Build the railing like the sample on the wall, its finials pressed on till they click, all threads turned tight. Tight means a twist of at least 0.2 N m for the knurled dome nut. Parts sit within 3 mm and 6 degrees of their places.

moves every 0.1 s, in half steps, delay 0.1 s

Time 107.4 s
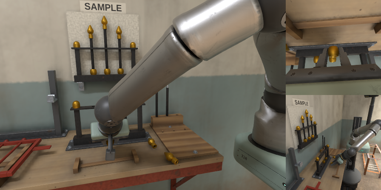C511 R467568388480571567404501470029e543475311

R430484568501478502500
R435492563501478502500
R452504549500484500500
R470512530500490500500
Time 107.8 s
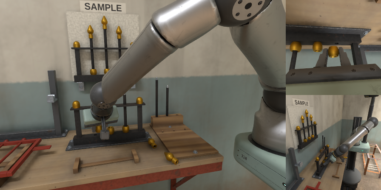C511 R453565402469571564410501456029e534474324

R486512513
R495504504501498502500
hold
hold
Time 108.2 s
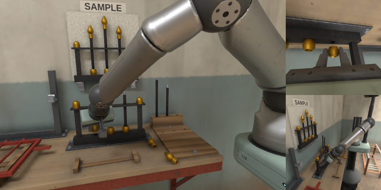C511 R450566405467570563412501453029e533476326

R499512498500498500500
R500524496
R501520497
R502510499500500500513
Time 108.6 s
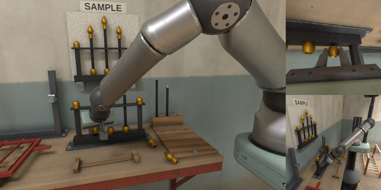C511 R450570404466570562412501452029e532478325

R500504500
hold
hold
hold
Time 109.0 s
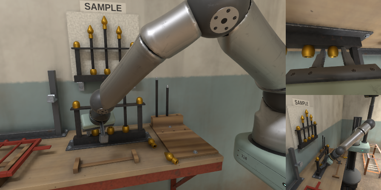C511 R450570404466570562412501452042e531478325

hold
R509482482
R520462467500500500485
R532448459496498497500
R538444463492498493500
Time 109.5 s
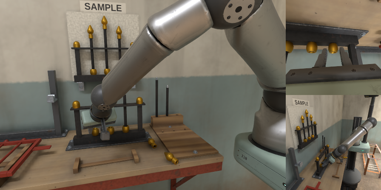C511 R454563398466571561413501451027e538471322

R555438472489498490500
R570436485488496488500
R578436497485496487500
R580438502484496485500
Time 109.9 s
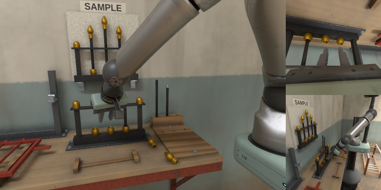C511 R468549394471580553414503448027e553452330

R580438511484494485500
R578438521483494486500
R573440534482494484500
R569442545482494484500
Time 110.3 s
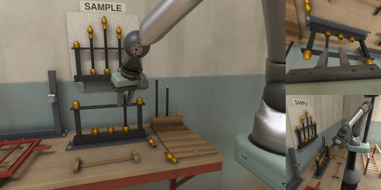C511 R485536398477588541418505444027e571437346

R565444554480494485500
R558446563480494485500
R552448569483494486500
R547452573483494486500
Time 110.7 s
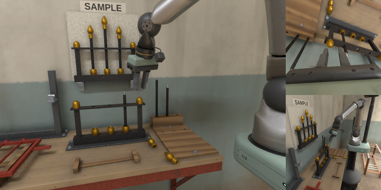C511 R499523411486595526421505439027e583431361

R544454576481494487500
R542456580482494489500
R540458581483494488500
R541462583484494490500
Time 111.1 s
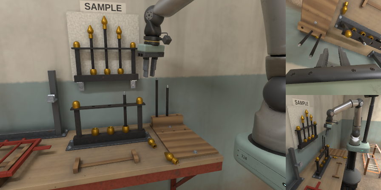C511 R508513429494599512424503435027e580432366

R537474580485494492500
R536488574488496492500
R522516547490496493500
R510536517493498494500
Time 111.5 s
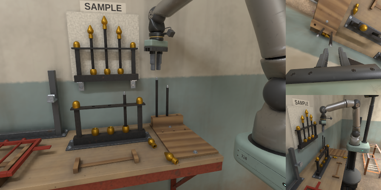C511 R516511443499600501427500432027e571435372

R503528503
hold
R500500500
hold
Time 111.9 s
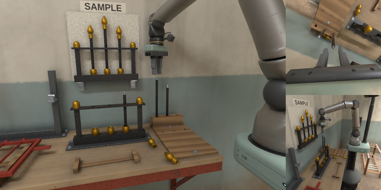C511 R516515444500600500427500432027e569436373

hold
hold
R500530500
R502558499
R502560499
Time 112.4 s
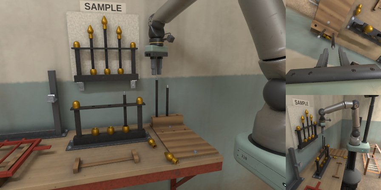C511 R516519444500600500427500432027e567437373

R502544499
R500524500
R500510500
hold
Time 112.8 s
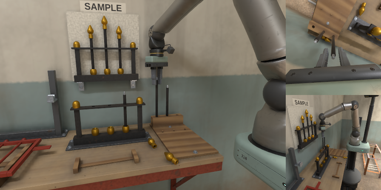C511 R516528444500600500427500432027e565438374

hold
R498500501500498500473
hold
R500500500
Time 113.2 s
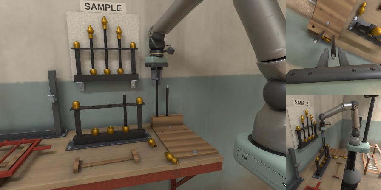C511 R516528444500600500428500431011e564438374

hold
R500498500
R500480500
R500458500
R500436500
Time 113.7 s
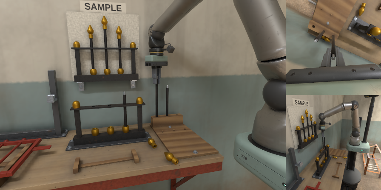C511 R516523444500600500428500431011e566437373

R497422497
R483414488
R469416477
R456418467
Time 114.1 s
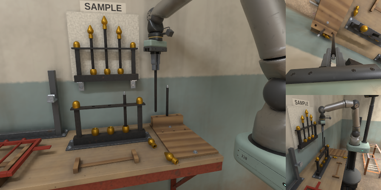C511 R513505441500600500428500431011e570436372

R447416463
R444416460
R443420458e471512489
R440426455e461518492
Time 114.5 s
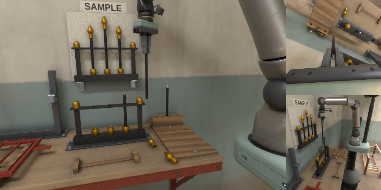C511 R501487432500600500428500431011e566437370

R431434451
R425448447
R420464442
R417490439
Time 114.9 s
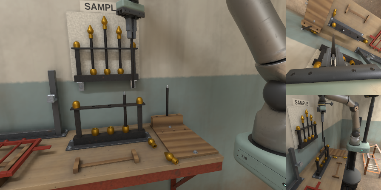C511 R484475420501600500428501431011e554443371

R417512439
R423532443
R436546453
R462552471
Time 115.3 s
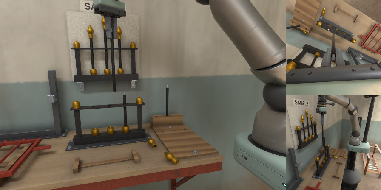C511 R467481408500600500428500431011e544451369

R487548491
R500526500
R500508500
hold
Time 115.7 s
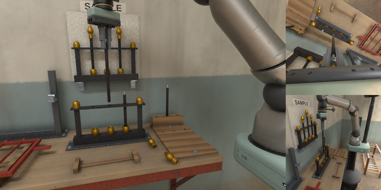C511 R465488407500600500428500431011e544451367

hold
R503504501
R504514500500498500500
R504520498
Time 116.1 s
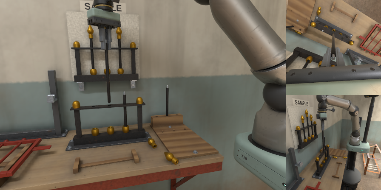C511 R466490407500600500428500431011e544450366

R502520499500498500500
R500516500
R500510500
hold
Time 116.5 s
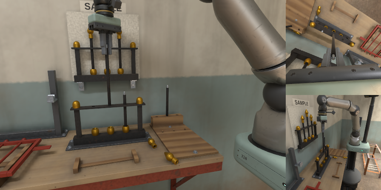C511 R466494407500600500429500430011e545450365

hold
hold
R501516502
R501536502e500500487
R502552499e499500483
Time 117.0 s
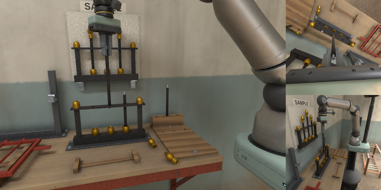C511 R466496407500600500429500430011e545450364

R501560497e500502487
R500562500500500500500e498504490
R500556500
R500546500
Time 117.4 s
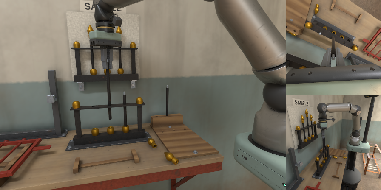C511 R466510407500600500429500430011e544450361

R500538500
R500532500
R502530499
R502528499
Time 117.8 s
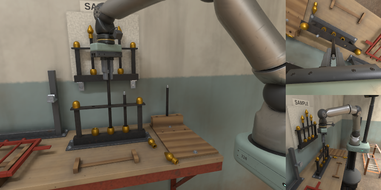C511 R466518407500600500429500430011e543451361

R500526500
R500528500
R500532500
R500526500
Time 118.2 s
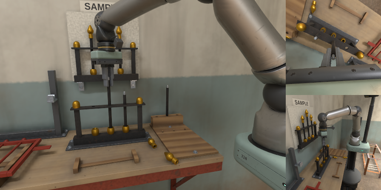C511 R466525407500600500429500430011e542452360

R500518500
R500508500
hold
hold
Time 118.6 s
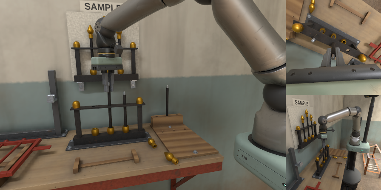C511 R466529407500600500429500430011e542453360

R500500500500500500513
hold
hold
hold
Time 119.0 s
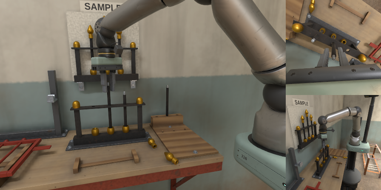C511 R466529407500600500429500430024e542453360

R500494500
R500462500
R503428501500500500503
R515424508
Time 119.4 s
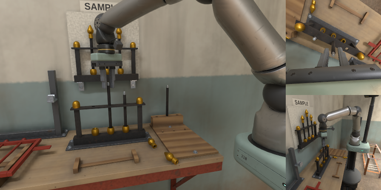C511 R466520407500600500429500430027e543451361

R528438518
R552464535
R576490549
R587506554e547468507
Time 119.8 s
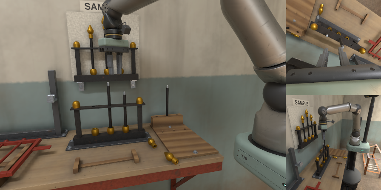C511 R477512414500600500429500430027e552445363

R587512554500502500500
R585516555
R586516557
R585516555501500497500
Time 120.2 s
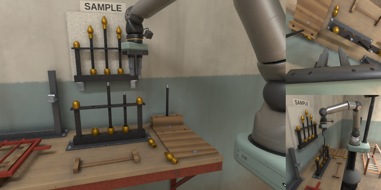C511 R497515426499600500428499431027e562439366

R584518553
R585518555
R585518555500502500500
R582520552
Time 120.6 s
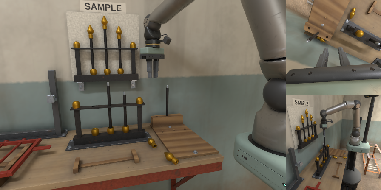C511 R516519438500600500428500431027e570436370

R575520547
R556522536
R535522523
R517514512
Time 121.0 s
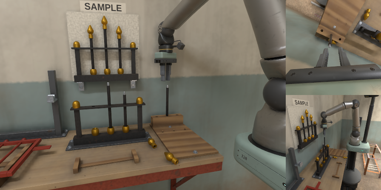C511 R528524446500600500428500431027e573435374

hold
hold
hold
hold
R500532500
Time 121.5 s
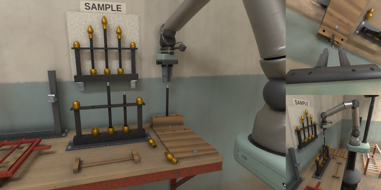C511 R529525447500600500427500431027e573435374

R502560499
R502560499
R502544499
R500526500e482508499
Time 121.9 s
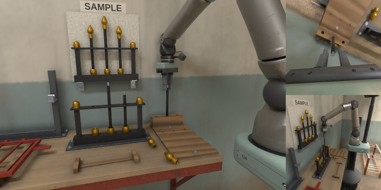C511 R529537447500600500428500431027e568437375

R500510500
hold
R500500500
R498500501500500500473
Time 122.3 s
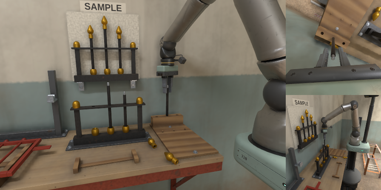C511 R529538447500600500427500431027e566438375

hold
R500500500
hold
R500498500
R500480500
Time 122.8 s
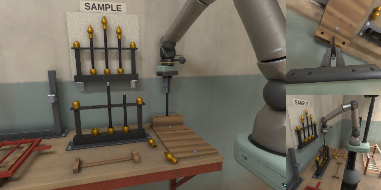C511 R529538447500600500427500431011e566438375

R500458500
R502436499
R499422498
R492418484
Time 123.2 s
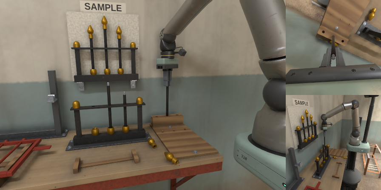C511 R529525446500600500427500431011e573435373

R483424468
R470440441
R459458417
R453470407
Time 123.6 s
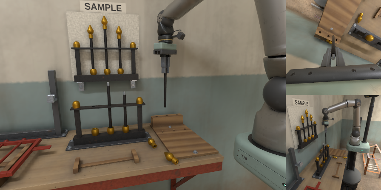C511 R523511434500600500427501431011e583432370

R453476407
R452478406
R451478404
R444478409
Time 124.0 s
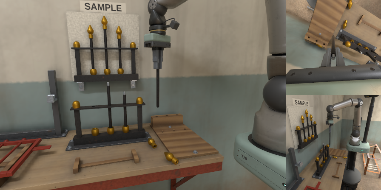C511 R512506413500600500427501431011e588430367

R438476414
R430474425
R420474438
R409472456
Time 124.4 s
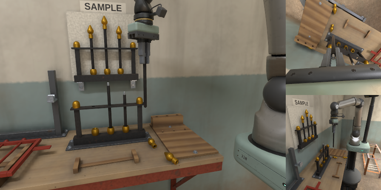C511 R497501396501600500427501431011e579432362

R400470476e406534469
R398472499e396544480
R398474517501500502500e393554501
R397474530e391564522
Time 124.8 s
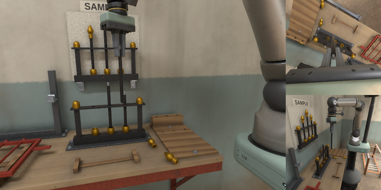C511 R474494395500600500427500431011e556442358

R401478535e393574541
R411490532e403580552
R421500530
R442514523
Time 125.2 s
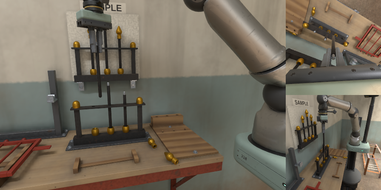C511 R454492402500600500427500431011e534460370

R468536513
R490534502
R499516498
hold
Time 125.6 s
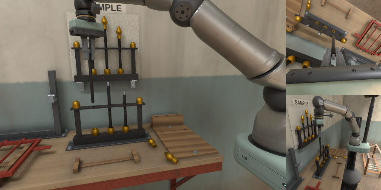C511 R450498404500600500427500431011e531464371

hold
hold
R501506502500498500500
R503514501
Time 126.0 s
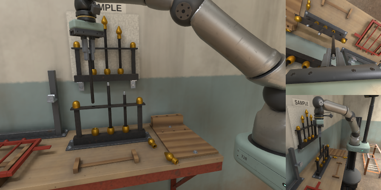C511 R450499404500600500428500431011e532463371

R502518499500498500500
R502522499
R500534500
R500544500
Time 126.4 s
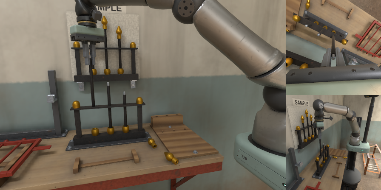C511 R451505404500600500428500430011e533462369

R500554500
R500562500
R500562500
R500558500
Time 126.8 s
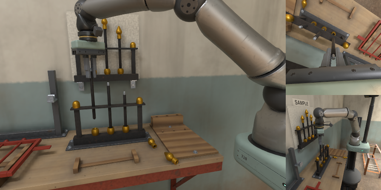C511 R450518404500600500428500430011e533462366

R500548500
R500538500
R502530499
R500528500
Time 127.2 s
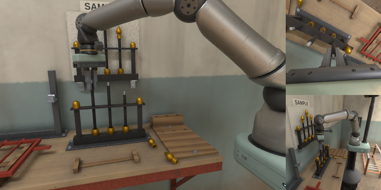C511 R450527404500600500428500430011e532463364

R500528500
R500528500
R502530499
R500532500e494508492
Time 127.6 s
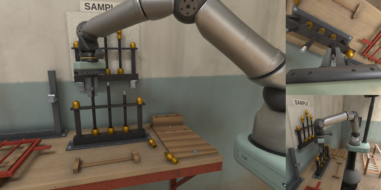C511 R450534404500600500428500430011e531464364

R500528500e492508493
R500518500e496506495
hold
R500502500
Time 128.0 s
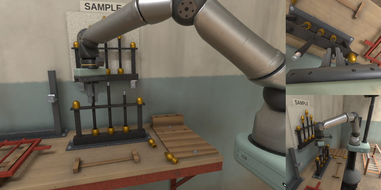C511 R450539404500600500428500430011e530465363

hold
hold
R500498500500500500513
hold
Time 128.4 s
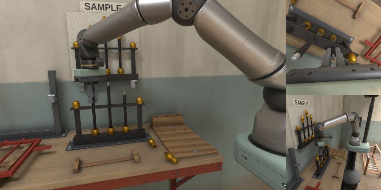C511 R450539404500600500428500430020e530465363

hold
hold
R502494499
R502462499
R500428500500502500540
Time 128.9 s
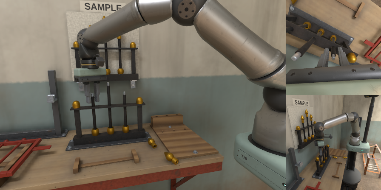C511 R451537403500600500428500430024e531464363

R499414503503508503540
R506422508509516505535
R531442523512526508500
R556470540514532511500
